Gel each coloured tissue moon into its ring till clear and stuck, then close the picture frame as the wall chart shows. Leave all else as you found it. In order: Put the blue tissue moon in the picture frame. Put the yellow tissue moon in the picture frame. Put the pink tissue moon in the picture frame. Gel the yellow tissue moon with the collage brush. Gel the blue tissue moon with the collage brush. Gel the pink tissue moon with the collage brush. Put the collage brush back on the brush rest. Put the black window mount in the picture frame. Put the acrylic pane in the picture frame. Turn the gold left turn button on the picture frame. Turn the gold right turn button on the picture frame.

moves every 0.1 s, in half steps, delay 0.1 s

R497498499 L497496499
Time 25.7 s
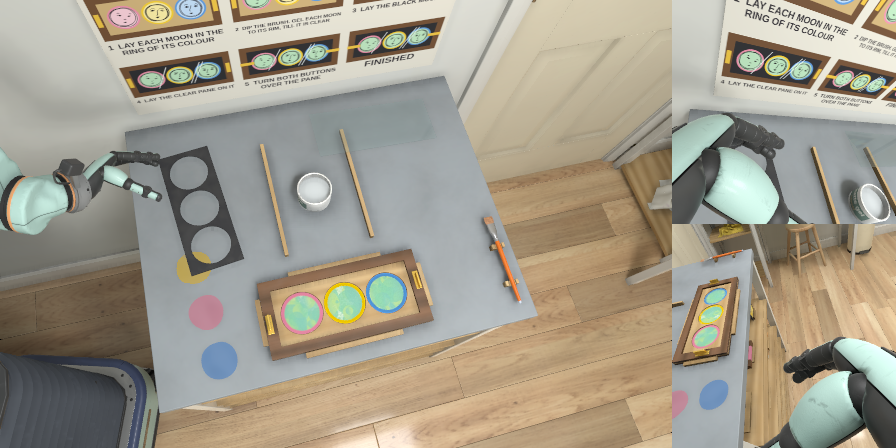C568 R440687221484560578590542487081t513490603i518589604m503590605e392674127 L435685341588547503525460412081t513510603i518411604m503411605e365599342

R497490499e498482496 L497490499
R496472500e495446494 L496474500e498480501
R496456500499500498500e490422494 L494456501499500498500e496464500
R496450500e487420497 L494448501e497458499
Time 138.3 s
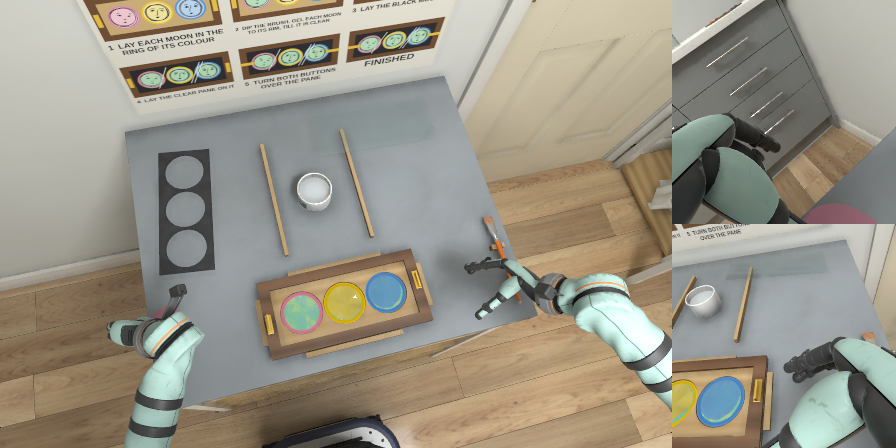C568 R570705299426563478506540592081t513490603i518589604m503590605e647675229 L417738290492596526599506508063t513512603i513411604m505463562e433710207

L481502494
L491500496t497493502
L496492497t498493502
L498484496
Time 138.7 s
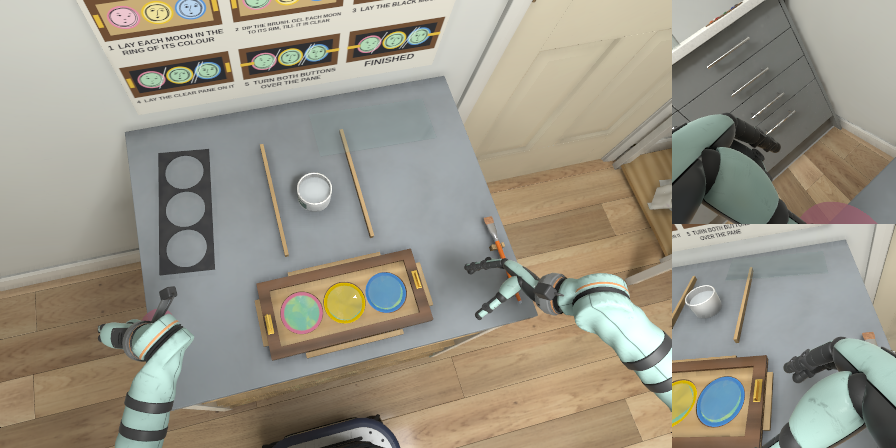C568 R570705299426563478506540592081t513490603i518589604m503590605e647675229 L414738289492596526599506508060t512510603i513411604m505463562e431710206

L499480498t499497501
L499478498t501503499
Lt501505499
hold
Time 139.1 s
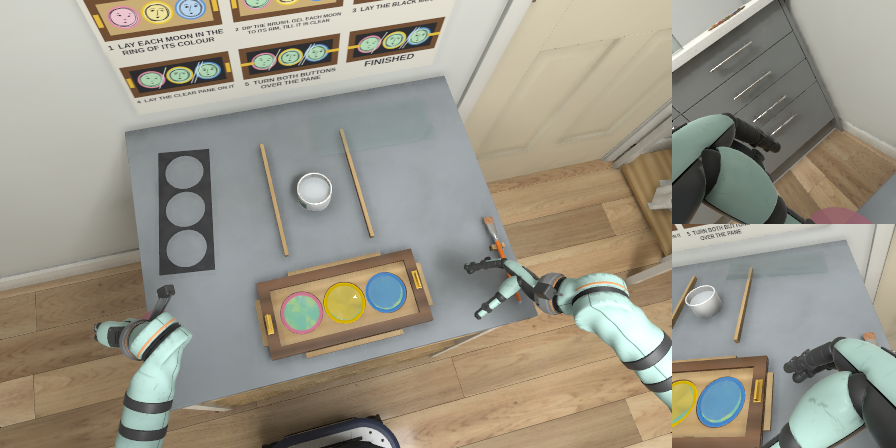C568 R570705300426563478506540592081t513490603i518589604m503590605e647675228 L414734289492596526599506508058t511507604i513411604m505463562e432710206

L499496498t501503499
hold
hold
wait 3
L499498498504498489500t500491502i500508502e495498498
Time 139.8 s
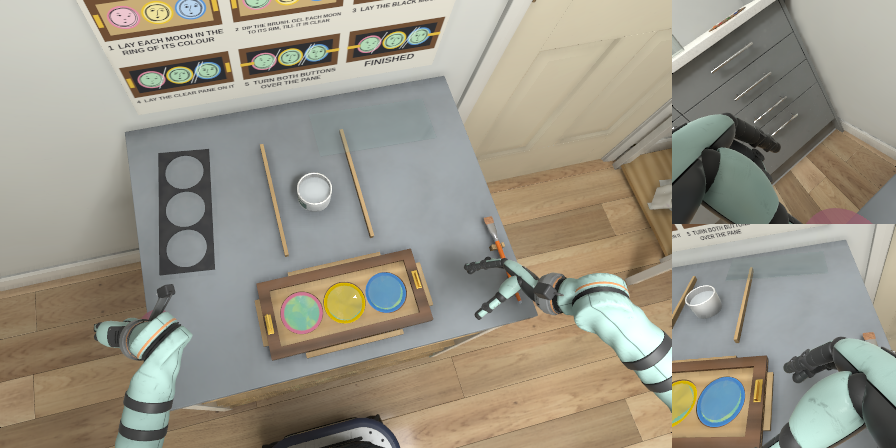C568 R570705299426563478506540592081t513490603i518589604m503590605e647675228 L414734289491596526599507508061t512511603i513411604m505463562e432710206

L498498496505496479500t500485502i500514502
L497500495508496471500t500484501i500515501
L499500494511494468500t500489500i500511500
L499500494511492468500t500501500i500500499
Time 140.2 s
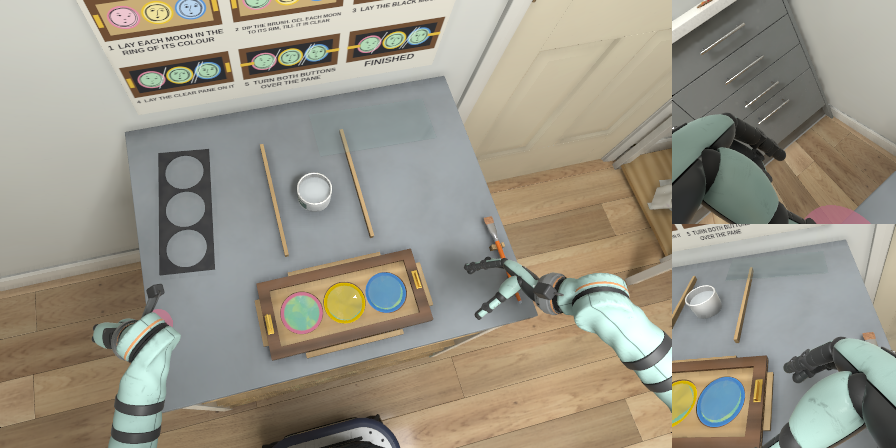C568 R570705300426563478506540592081t513490603i518589604m503590605e647675228 L414734288504595530599492510042t513498605i513424606m505463562e432710205

L498500496510494466500t500494500i500506500m500500499e500502496
L498500496510494466500t500499500i501500500m500500501
L497500495509494469500t500494499i500504500m500501500
L497500495509494469500t500492499i500508499m500500498
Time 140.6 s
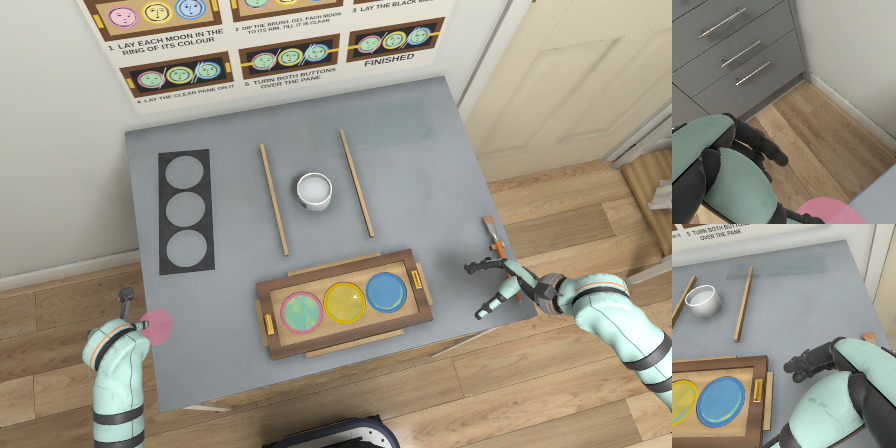C568 R570705299426563478506540592081t513490603i518589604m503590605e647675228 L415735288526589538593466514033t513492605i513430605m505463562e432711204

L499502494510492466500t500501500i499500500m500500501
L499502494510492466500t500502500i500498500m500500501e498502492
L499502494511494468500
L498502496511494468500
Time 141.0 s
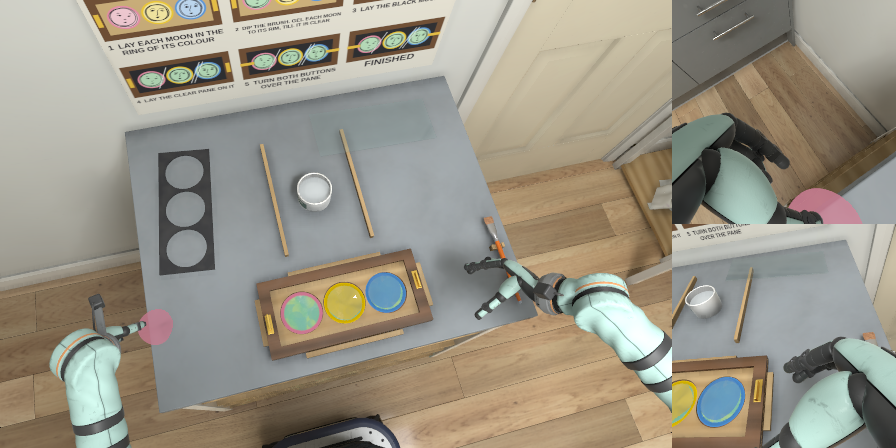C568 R570705299426563478506540592081t513490603i518589604m503590605e647675229 L415735287547575547579440515031t513491604i513431605m505463562e433712202

L500502496511494468500
L500502496511494468500
L499502494509492469500
L500504496509492469500
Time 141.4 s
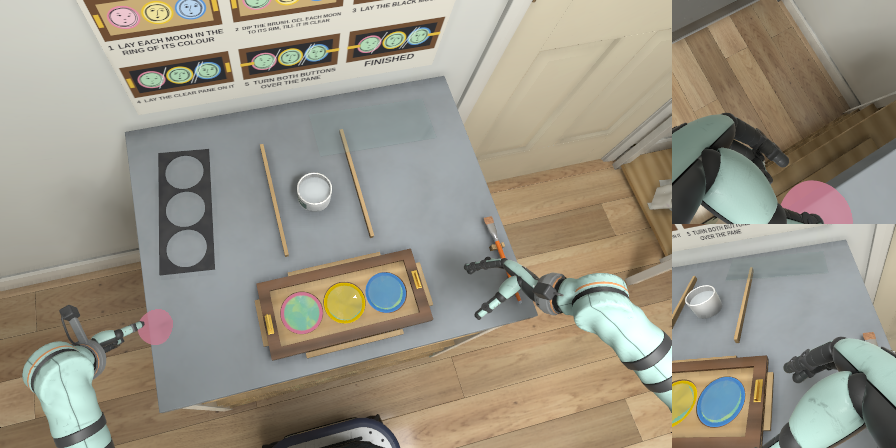C568 R570705299426563478506540592081t513490603i518589604m503590605e647675229 L416736287562557555560421513031t513491604i513431605m505464562e434713200

L503506496508494471500
L508514498505498482500
L513518500504500494500
L509510500
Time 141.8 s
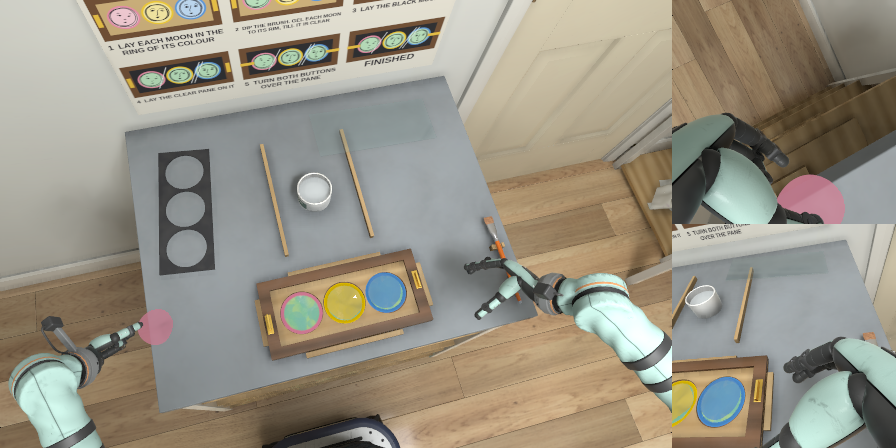C568 R570705299426563478506540592081t513490603i518589604m503590605e647675229 L417738287568543559546412511031t513491604i513431605m505464562e435713200

hold
hold
hold
L505498497t500494500i500505500
L509498496
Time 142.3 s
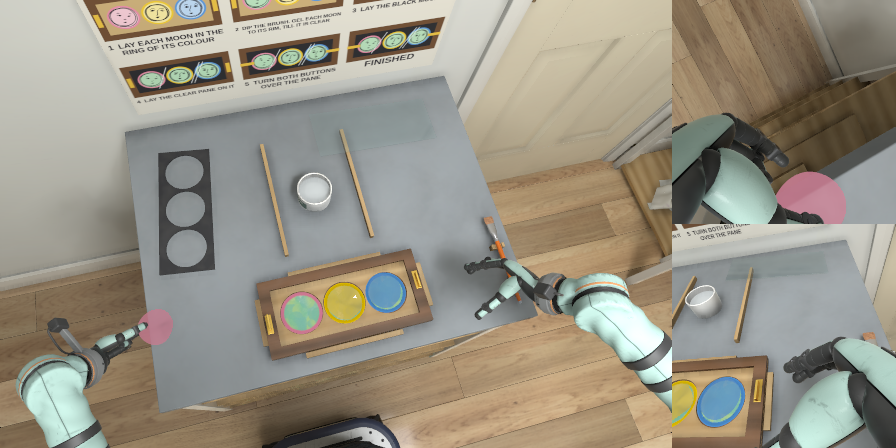C568 R570705299426563478506540592081t513490603i518589604m503590605e647675229 L418739287568542560546412511031t513491604i513431605m505464562e436714199

Li500505500
Lt500496500i500505500
Lt500496500i500505500
Lt500496500i500505500
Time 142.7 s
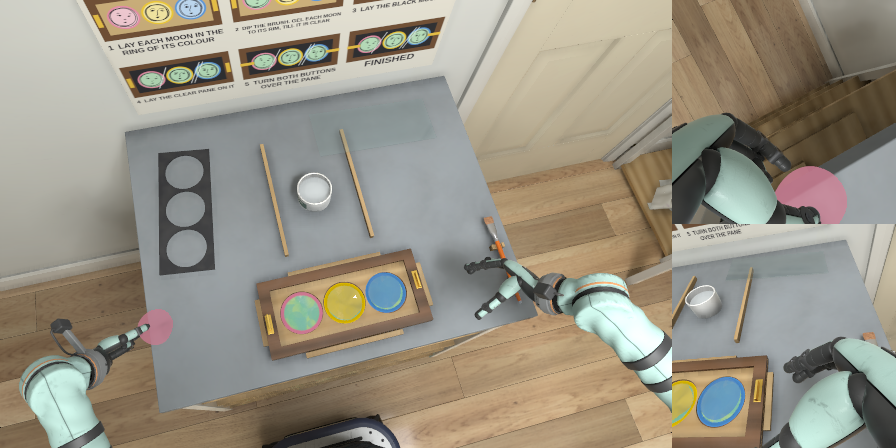C568 R570705299426563478506540592081t513490603i518589604m503590605e647675229 L420739287568542560546412511022t513485604i513438605m505464562e436714199

Lt500496500i500505500
Lt500496500i500505500
Lt500496500i500505500
Lt500496500i500505500
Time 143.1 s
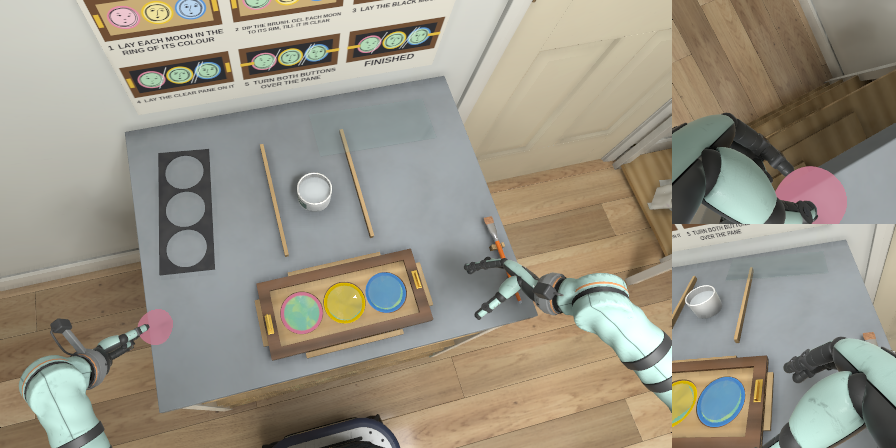C568 R570705299426563478506540592081t513490603i518589604m503590605e647675229 L420739287568542560546412511014t513480604i513443605m505464562e436714199

Lt500496500i500505500
Lt500496500i500505500
Lt500496500i501505500
Lt500495500i501505500
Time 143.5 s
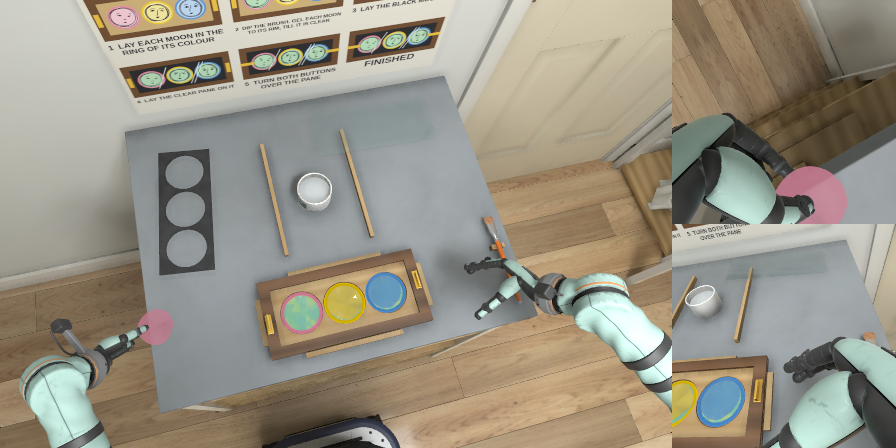C568 R570705299426563478506540592081t513490603i518589604m503590605e647675229 L419739287568542560546412511007t513476605i513449606m505464562e436714199

Lt500495500i501505500
Lt499495500i500505500
Lt499495500i500505500
Lt500495500
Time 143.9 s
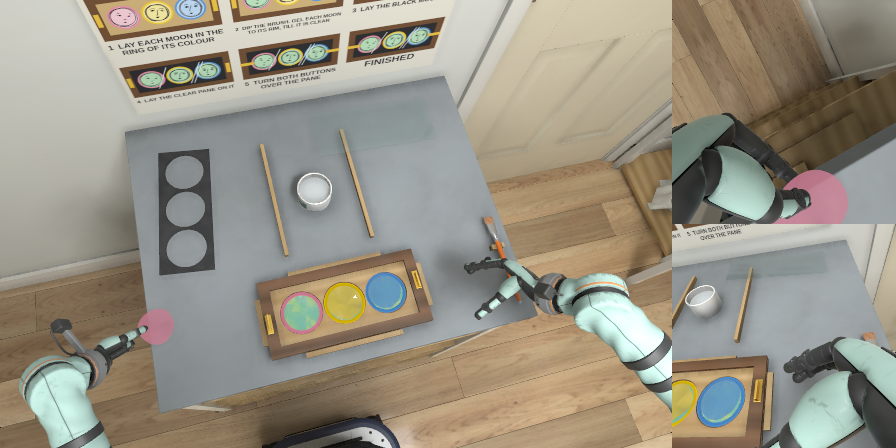C568 R570705299426563478506540592081t513490603i518589604m503590605e647675229 L420739287568542560546412511000t513470605i514455606m505464562e436714199

Lt500495500
Lt500494500i501505499
L502498499t500493499
Lt501491499
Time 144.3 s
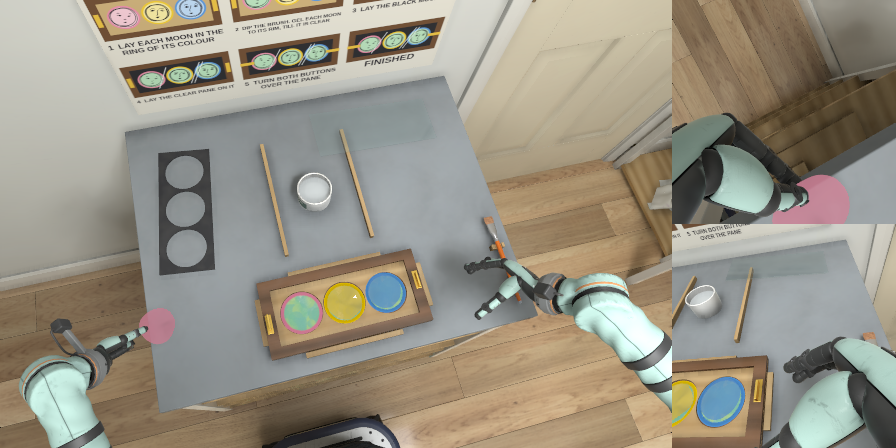C568 R570705299426563478506540592081t513490603i518589604m503590605e647675229 L420739287568542560546412511000t512468606i514457606m505464562e436714199

Lt501493498m500500499
Lm500500498
Lt501493498i501507498
Lm500500498
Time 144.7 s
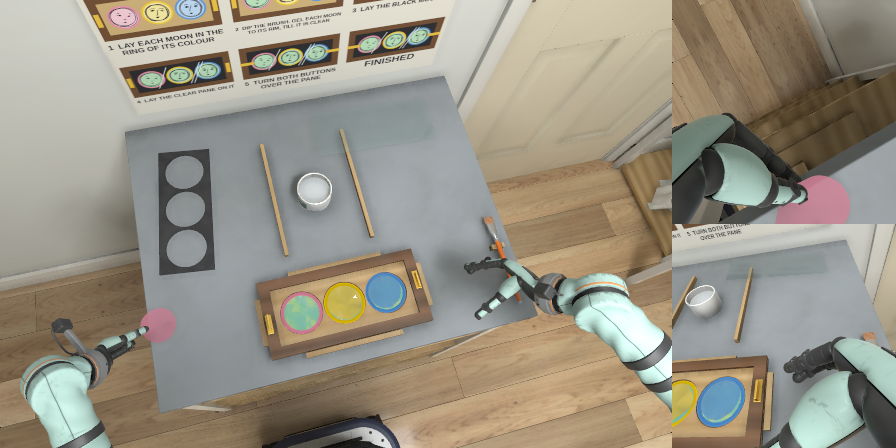C568 R570705299426563478506540592081t513490603i518589604m503590605e647675229 L420739287568542560546412511000t512466606i514456606m505463561e437714199

hold
hold
L499480498m500500499
L499458498
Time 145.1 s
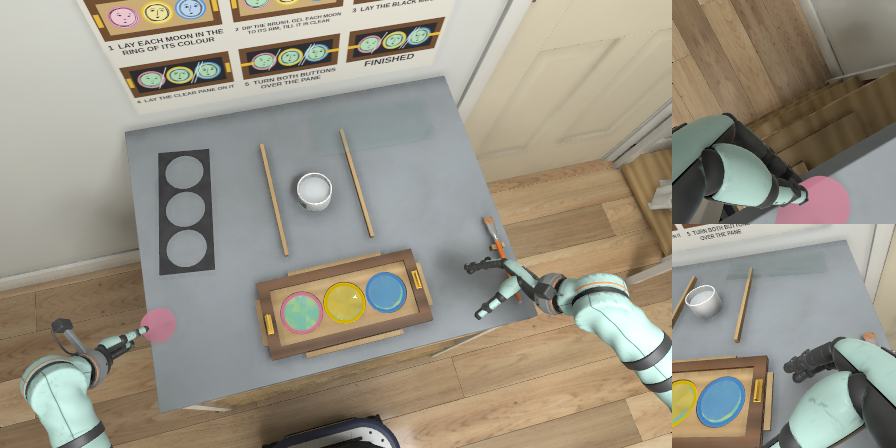C568 R570705299426563478506540592081t513490603i518589604m503590605e647675229 L420739287568542560546412511000t512466606i514457606m505463560e436714199

L501444497
L505436497500502500500
L525438501498506501500e489490514
L549448505499512503500
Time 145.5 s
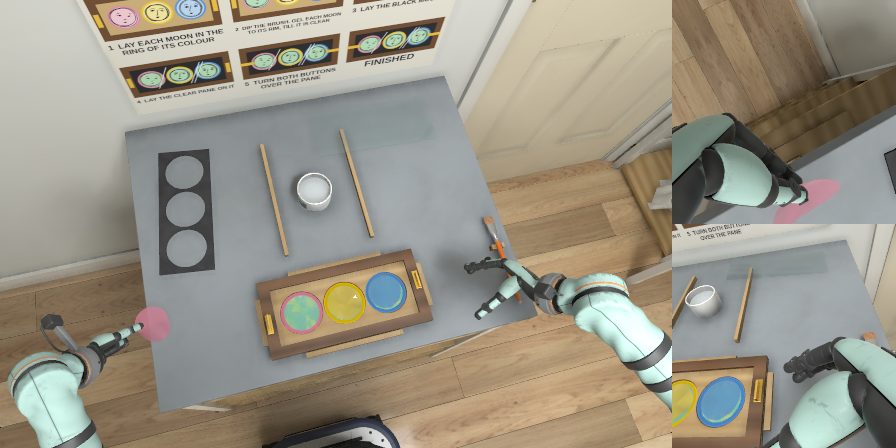C568 R570705299426563478506540592081t513490603i518589604m503590605e647675229 L420728287568543559546412510000t512466606i514457606m505463559e433713200

L572466506500518504500
L587482508500520504500
L592490510502522504500e529508517
L594490509502522504500e532508520
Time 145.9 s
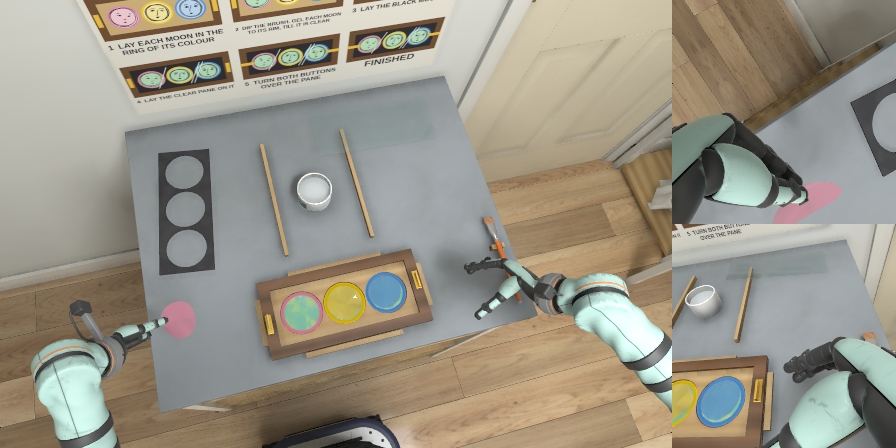C568 R570705299426563478506540592081t513490603i518589604m503590605e647675228 L436721288573546551550414506000t512466606i514457606m505463559e434712202

L593490507501522506500e529504522
L593490507501522506500e529502523
L591490508500522504500e524500526
L592490510500520504500e504492527
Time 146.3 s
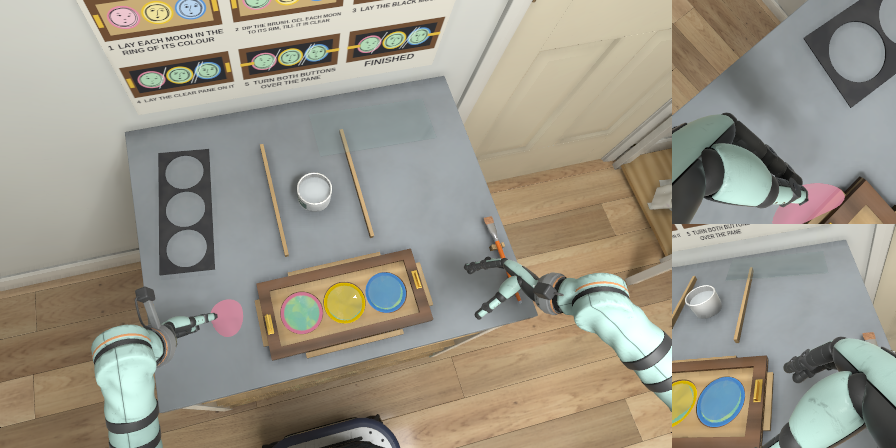C568 R570705300426563478506540592081t513490603i518589604m503590605e647675229 L457720290578549539554416496000t512467606i514457606m505463559e441714207

L594492509500520504500e505490529
L593490507500522504500e506488535
L591490508502522504500e504484540
L589492509502520504500e513484540
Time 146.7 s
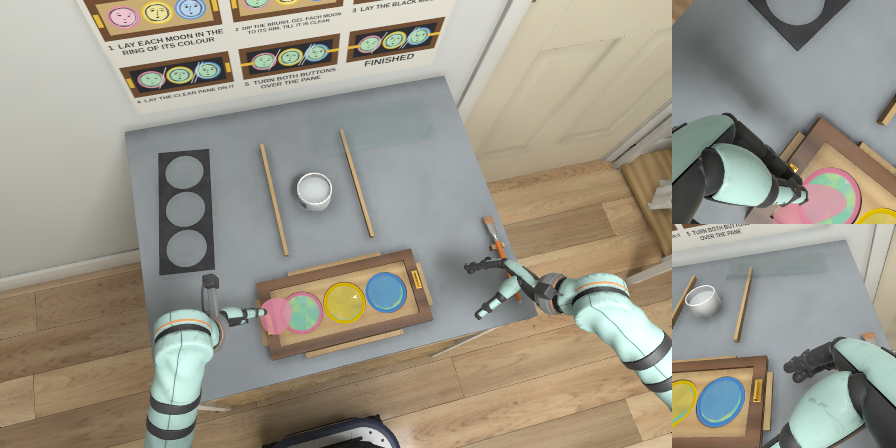C568 R570705300426563478506540592081t513490603i518589604m503590605e647675229 L481718293581553524557419486000t512467606i514457606m505463559e443711216

L581498506500518504500e511482539
L567508505500516504500e511486530
L539518503501510502500e510496511
L513524500e497500499
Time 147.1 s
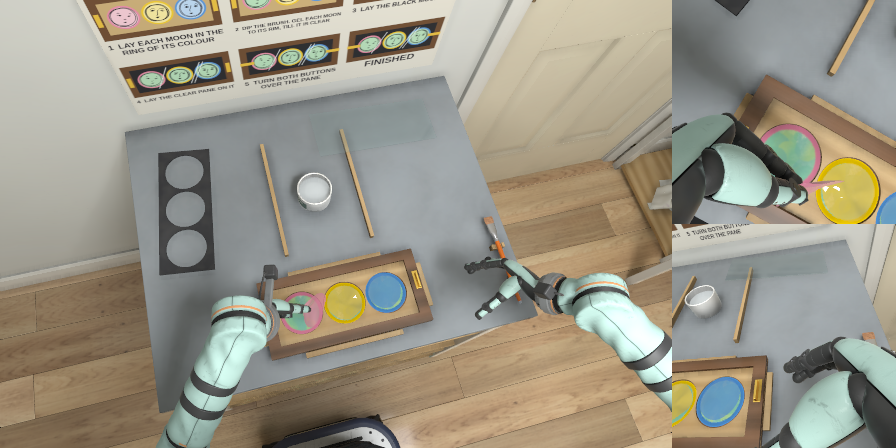C568 R570705300426563478506540592081t513490603i518589604m503590605e647675228 L498720294582556513558421478000t512466606i514457606m505463559e446708222

L501514497e492500497
hold
hold
L499498498
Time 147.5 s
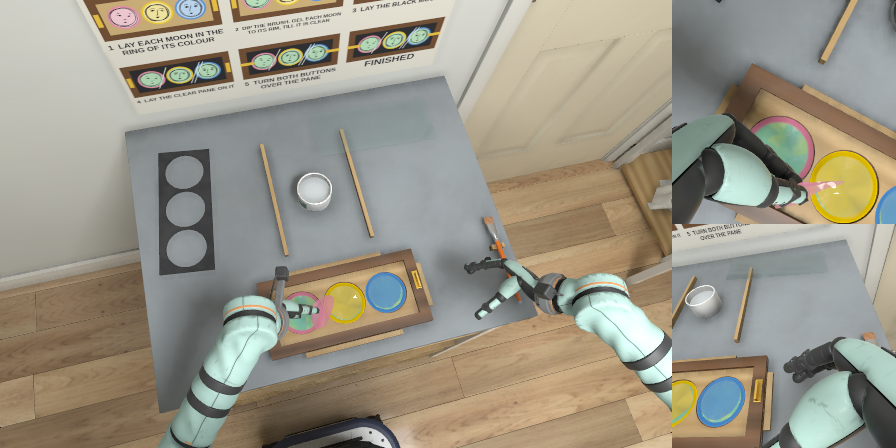C568 R570705300426563478506540592081t513490603i518589604m503590605e647675228 L499723294582556513557421478000t512466606i514457606m505463559e445708222

hold
L496500497
L495508498
L493518499
L486518503
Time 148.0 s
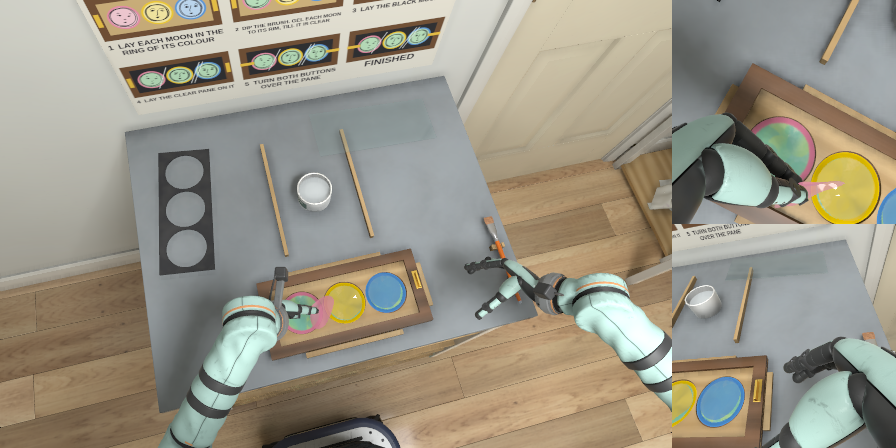C568 R570705300426563478506540592081t513490603i518589604m503590605e647675228 L498724294582556513557421478000t512466606i514457606m505463559e445709220

L479514506
L477514507
L477514507
L479514506
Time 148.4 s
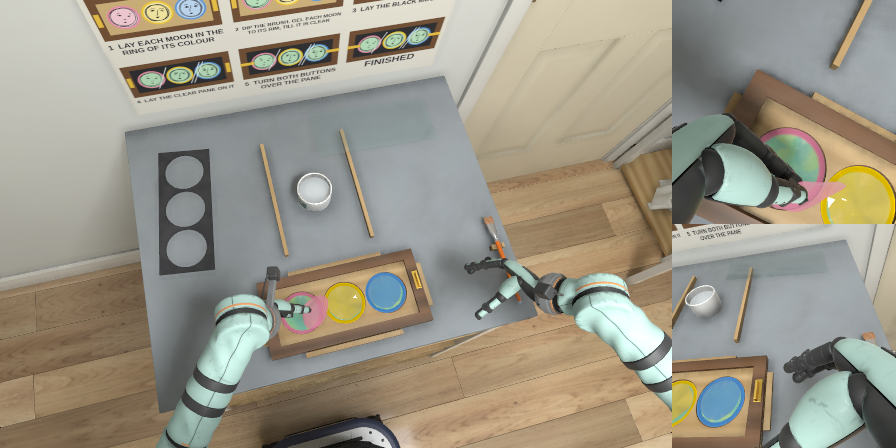C568 R570705300426563478506540592081t513490603i518589604m503590605e647675228 L494729296582555513557421478000t512466606i514457606m505463559e444709219

L482512504
L489506501
hold
hold
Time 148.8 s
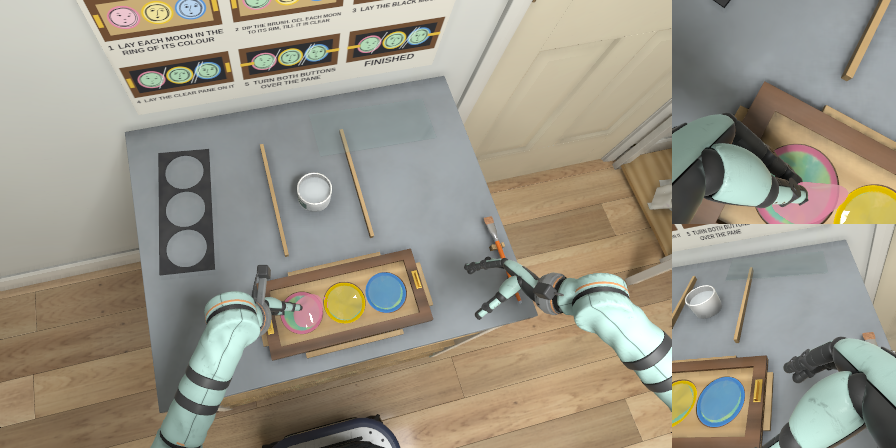C568 R570705300426563478506540592081t513490603i518589604m503590605e647675228 L491731297582556513557421478000t512466606i514457606m505463559e443709219

Lt501493498
L499498498503502501500t500505501i499494502m500500501
L499496498t500528501i498471502m500500502
L498494496500500500500t501542498i499458499m500500503
L498492496t501537496i500462497
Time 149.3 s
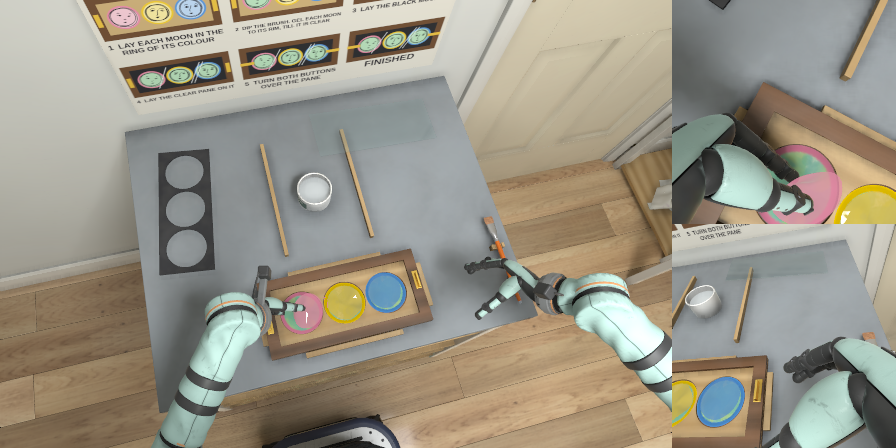C568 R570705300426563478506540592081t513490603i518589604m503590605e647675228 L491731297582556513557421477016t512481608i513442608m505463560e443709219

L497492499i500477496
L489490501i500482495m500500501
L482486504t500503499i500482494
L480480505i500484494
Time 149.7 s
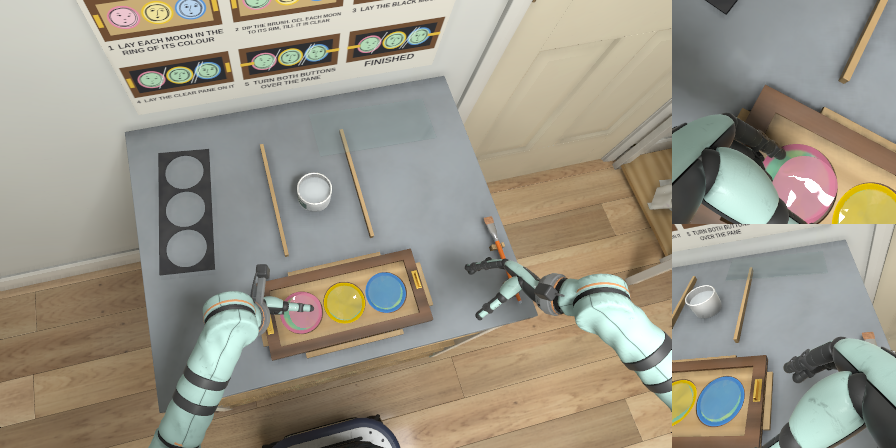C568 R570705299425563478506540592081t513490603i518589604m503590605e647675229 L490728298582556513557421477058t513510603i513416605m505464562e442708220

L480472505i500487495
L479458506
L478448504i500494498
L484454504i500503501
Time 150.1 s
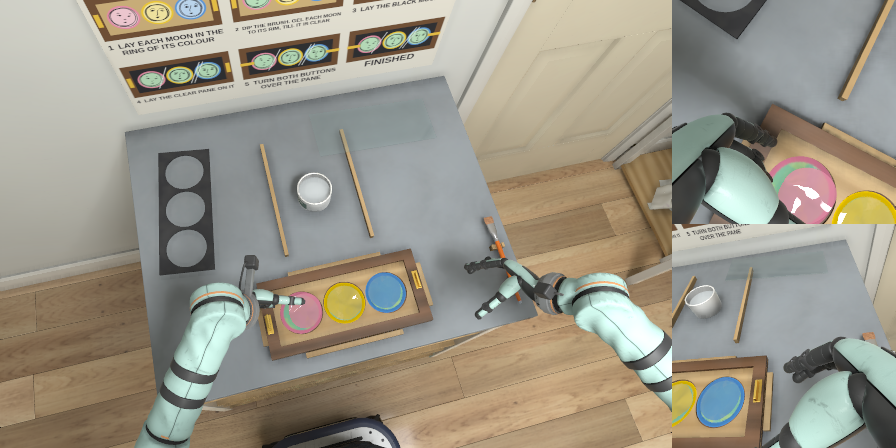C568 R570705300426563478506540592081t513490603i518589604m503590605e647675228 L486720299582556513557421477065t513510603i513403600m505464562e438705223

L487466502i500507503
L494480501i500506503
hold
hold
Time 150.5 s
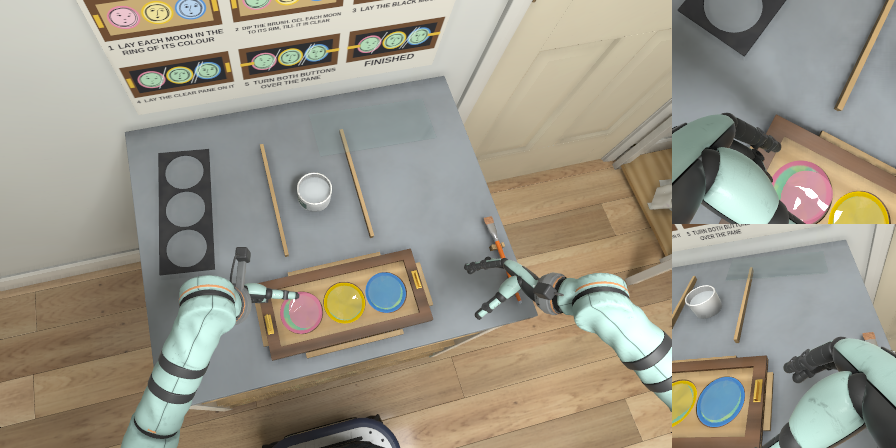C568 R570705300426563478506540592081t513490603i518589604m503590605e647675228 L484716300582556513557421477061t513511603i513411604m505464562e436703225

hold
L499500498504502509500
L502504499509502518500e512504501
L502506499512504525500
L504508498516504528500
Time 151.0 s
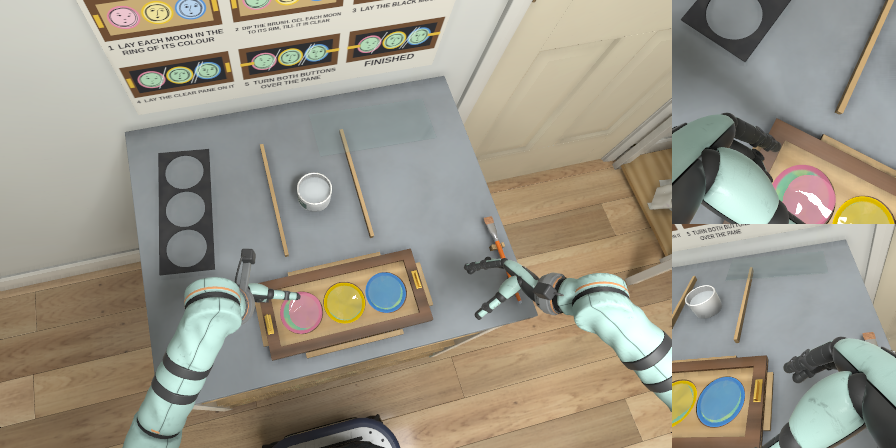C568 R570705300426563478506540592081t513490603i518589604m503590605e647675228 L485717300577563515564428473061t513511603i513411604m505464562e437703225

L504508500516504528500
L503508501514504529500
L503508501515504530500
L504508500515504530500
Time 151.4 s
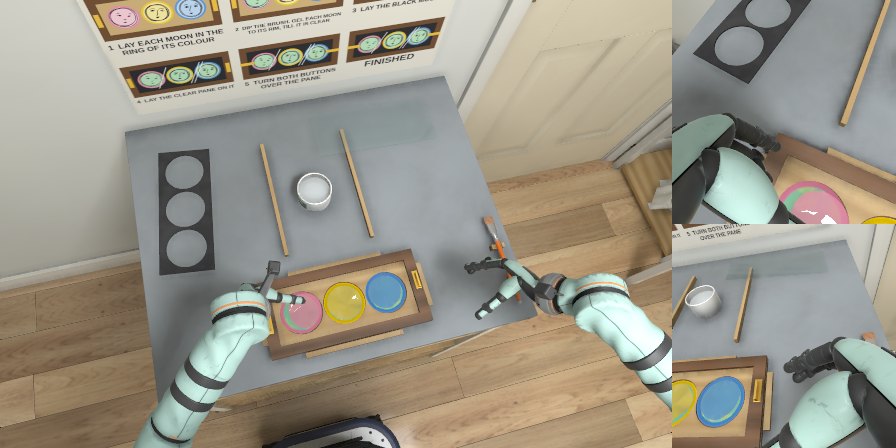C568 R570705299426563478506540592081t513490603i518589604m503590605e647675228 L485720301564575519575445464061t513511603i513411604m505464563e438704225

L504508498514504529500
L504510498516504528500
L504510500516506528500e512508496
L504510500514506529500e521514494
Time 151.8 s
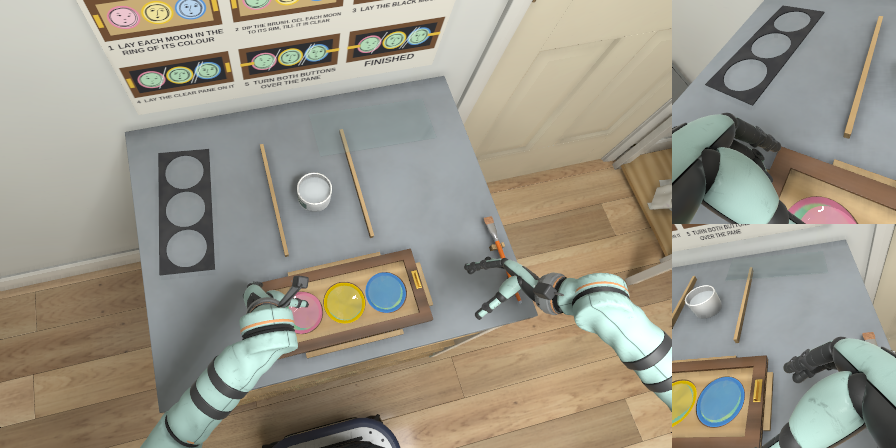C568 R570705300426563478506540592081t513490603i518589604m503590605e647675228 L486723301544585528585471455061t513511603i513411604m505464563e440704225

L504510498514504529500e522514491
L504510498515504530500e520512490
L504512498515504530500
L504512498516504528500
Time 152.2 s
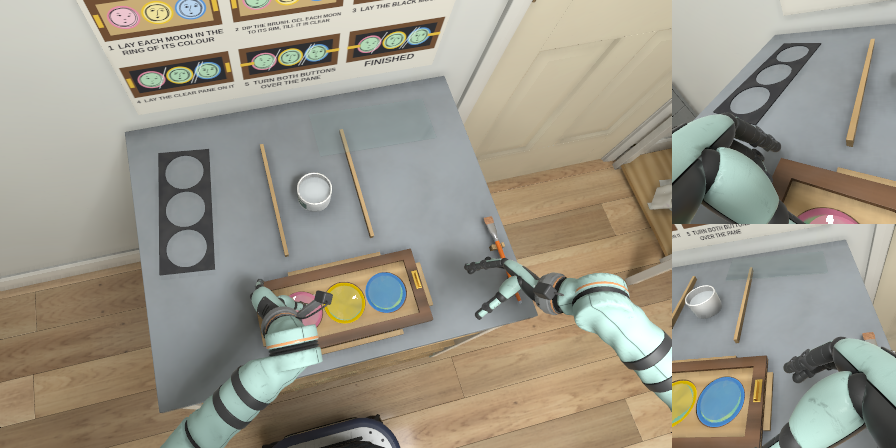C568 R570705300426563478506540592081t513490603i518589604m503590605e647675228 L486726302527590535587493451061t513511603i513411604m505464563e444707224

L502514499514504524500
L502518499511502521500
L502520499507502514500e509506496
L499520498504502507500e508508489
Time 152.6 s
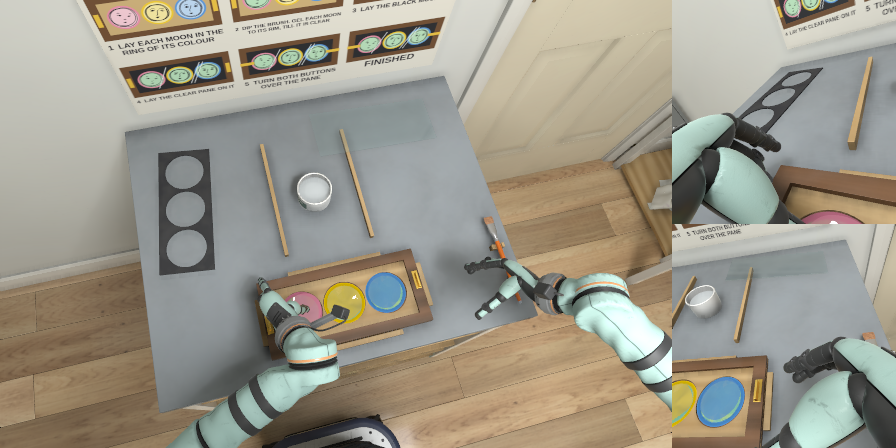C568 R570705300426563478506540592081t513490603i518589604m503590605e647675229 L486730303509589545584517449061t513511603i513411604m505464563e445707224

L499520498
L499518498
L498510496
hold
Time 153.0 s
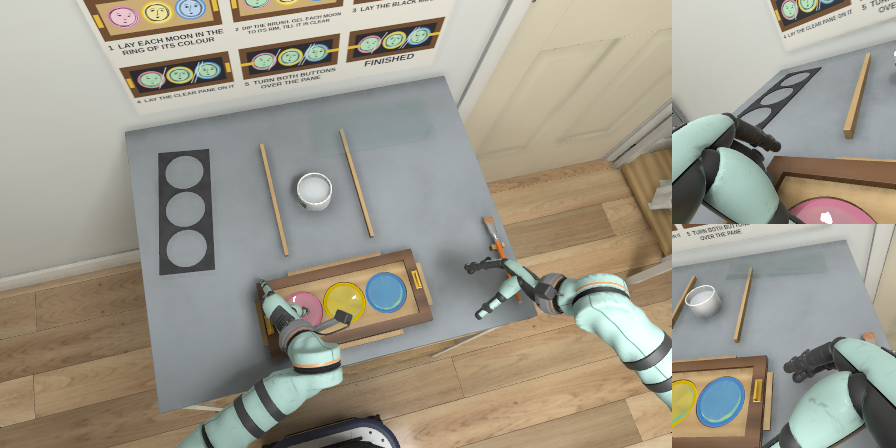C568 R570705299426563478506540592081t513490603i518589604m503590605e647675229 L486735303508589545584519449061t513511603i513411604m505464563e445708223

L496500497
L492500497
L489500496t498500500
L488498495t497499500
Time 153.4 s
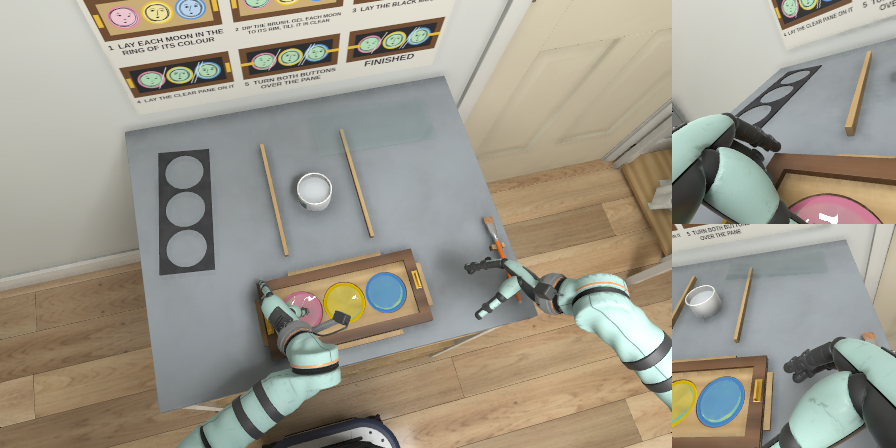C568 R570705299426563478506540592081t513490603i518589604m503590605e647675229 L486735302508589545584519448062t515511603i513411604m505464563e445708222

Lt496498500
Lt496498500
L496488497t496498500
L494476496
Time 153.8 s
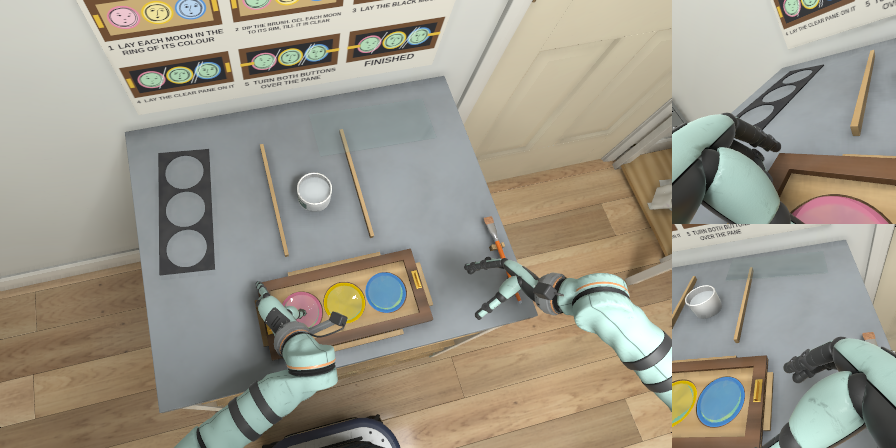C568 R570705299426563478506540592081t513490603i518589604m503590605e647675229 L484735302508589545584519448061t513511603i513411604m505464563e444708222

L489464496t499500500
L484460495t501501500e489498501
L484464495t502501500e487496502
L488474495
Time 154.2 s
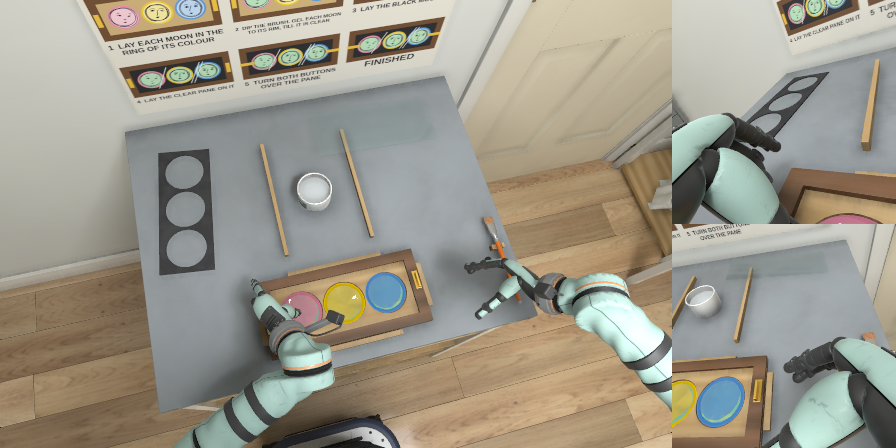C568 R570705299426563478506540592081t513490603i518589604m503590605e647675229 L482728301508589545584519448061t512511603i513411604m505464563e442708221

L494484496
L496494497
hold
hold
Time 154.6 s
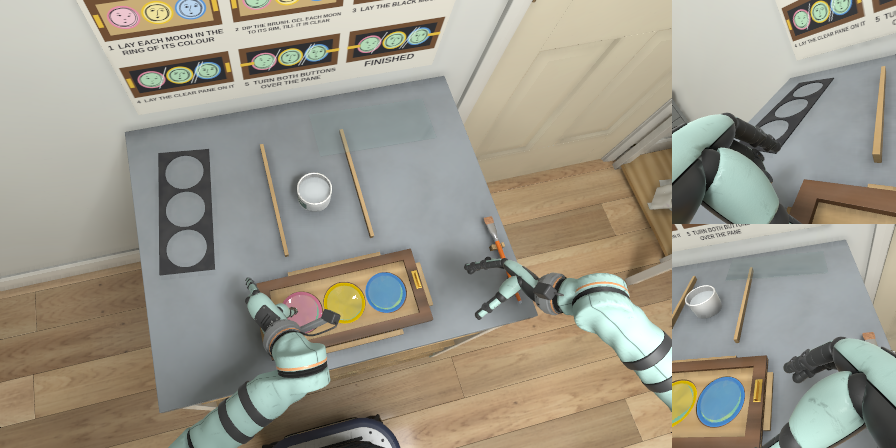C568 R570705300426563478506540592081t513490603i518589604m503590605e647675228 L481725301508589545584519448061t513511603i513411604m505464563e442708221

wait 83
Rt501502501i500498501m500498500
Rt500512501i500497501m500485500
Rt500512501i501486503m500480500
Ri502480503m499486502
Ri502480502m500481497
